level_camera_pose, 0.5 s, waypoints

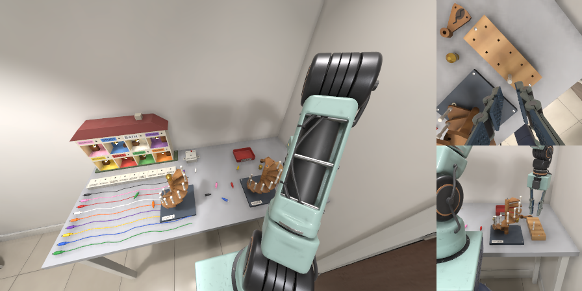R 365 588 481, 0 100 0, 96 0 -29, 24. Base. Camera 729, 0 67 74, 100 0 0
R591647370500600500596500471024 B500500500

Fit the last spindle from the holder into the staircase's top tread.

R592662370500600500597500474024
